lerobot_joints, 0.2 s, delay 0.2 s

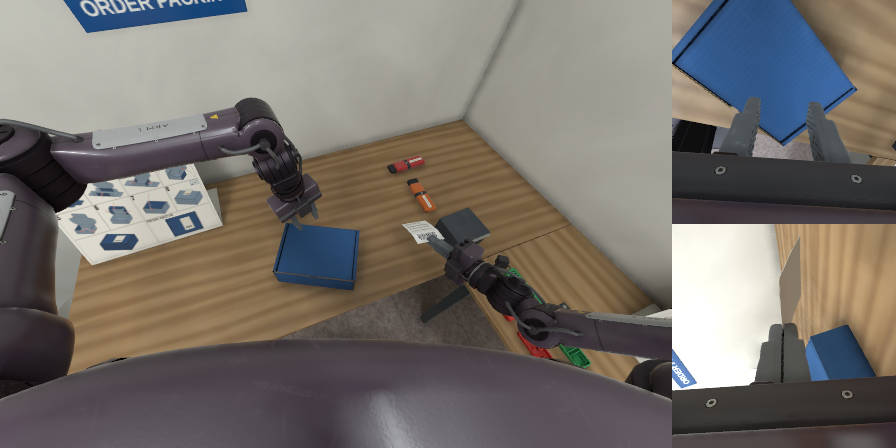R joints 55 78 -124 108 44 7 -21, 444 -262 169, 80 52 -29, -30 -7 -95, 0. L joints 87 34 -96 100 -73 -2 11, 473 75 227, 4 -17 -98, 59 -79 16, 40. Torso joints 759. Base. Head 0 57. Camera 124 -2 756, 54 0 -84, 0 -100 0
{"right_j1.pos": 55.0, "right_j2.pos": 78.2, "right_j3.pos": -124.0, "right_j4.pos": 108.0, "right_j5.pos": 44.4, "right_j6.pos": 7.5, "right_j7.pos": -21.3, "right_grip.pos": 0, "left_j1.pos": 87.0, "left_j2.pos": 34.1, "left_j3.pos": -96.0, "left_j4.pos": 100.0, "left_j5.pos": -72.9, "left_j6.pos": -1.7, "left_j7.pos": 11.5, "left_grip.pos": 36, "t1.pos": 758.9, "forward.pos": 0.0, "left.pos": 0.0, "turn_left.pos": 0.0, "pan.pos": 0.1, "tilt.pos": 57.4}

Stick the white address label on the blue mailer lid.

{"right_j1.pos": 45.9, "right_j2.pos": 63.5, "right_j3.pos": -121.0, "right_j4.pos": 113.0, "right_j5.pos": 56.8, "right_j6.pos": -10.4, "right_j7.pos": -33.3, "right_grip.pos": 0, "left_j1.pos": 87.9, "left_j2.pos": 27.3, "left_j3.pos": -99.5, "left_j4.pos": 91.4, "left_j5.pos": -72.5, "left_j6.pos": -1.2, "left_j7.pos": -3.9, "left_grip.pos": 36, "t1.pos": 758.8, "forward.pos": 0.1, "left.pos": 0.0, "turn_left.pos": 0.0, "pan.pos": 0.0, "tilt.pos": 57.4}
